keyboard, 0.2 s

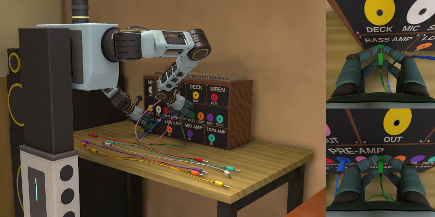R 111 354 1899, 57 53 63, 74 0 -67, 7, tips 19 -11 131, 19 12 131, -19 12 132, -19 -12 131. L -87 448 2070, 55 63 55, 71 0 -71, 7, tips 19 11 131, 19 -12 131, -19 -12 131, -19 12 131. Base. Camera 511, 0 18 98, 100 0 0

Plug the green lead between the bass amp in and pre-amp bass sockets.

R> d7 w7 i5 l4 middle 0 0 -1 L> d5 w6 i6 l5 x1
